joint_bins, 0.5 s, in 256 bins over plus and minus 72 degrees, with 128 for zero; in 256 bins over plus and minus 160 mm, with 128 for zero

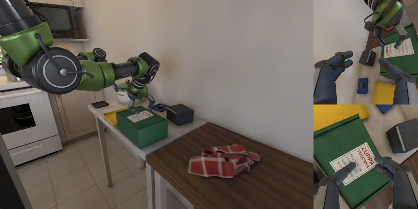R joints -28 13 78 30 -100 35, 495 80 130, 32 28 -91, 94 -23 26, 44, tips 0 -32 146, 12 28 147, -12 29 147. L joints 28 -12 109 43 -103 -40, 467 205 238, 72 -63 -31, -57 -28 -77, 60, tips 0 39 146, 12 -38 147, -12 -38 146. Torso joints 813. Base. Camera 250 -603 436, 39 85 -36, 91 -42 -2

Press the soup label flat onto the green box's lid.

133 136 113 127 132 120 83 128 128 128 128 128 128 128 128 128 128 128 128 128 128 128 122 128 128 128 128 128 128 128 128 128 128 128 128 128
